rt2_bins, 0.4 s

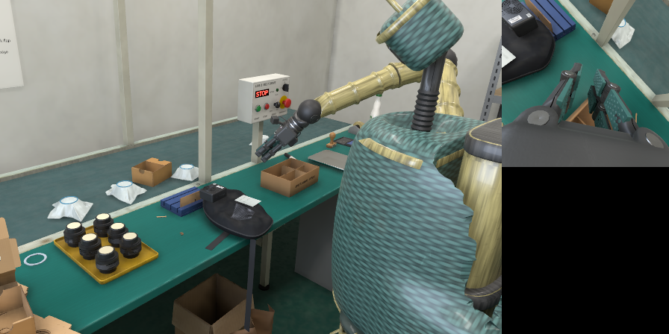R 692 -162 917, 51 44 -74, 66 -76 0, 22. Base. Camera -348 876 1462, 67 -63 -38, -67 -74 4

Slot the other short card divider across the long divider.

0 141 197 129 127 129 184 205 128 128 128
